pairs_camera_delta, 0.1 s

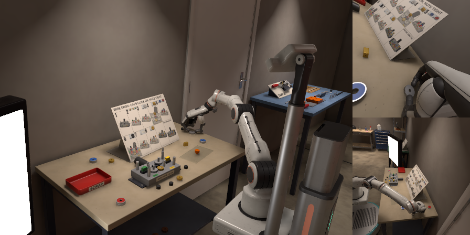R 103 97 2078, -12 93 35, -99 -16 7, 17, tips 24 39 154, 25 92 156, 9 62 100, -14 58 89, -30 56 80. Base. Camera 794, 6 -94 -34

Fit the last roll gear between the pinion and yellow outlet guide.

position x=+0 y=-18 z=-12 rotation rx=+0.1 ry=+0.0 rz=+0.0 grip=-15 thumb thumb_x=+0 thumb_y=+6 thumb_z=-1 index index_x=+0 index_y=-6 index_z=-2 middle middle_x=+0 middle_y=+0 middle_z=-2 ring ring_x=+0 ring_y=+0 ring_z=-2 little little_x=+1 little_y=+1 little_z=-2 | base forward=+0 left=+0 turn_left=+0.0
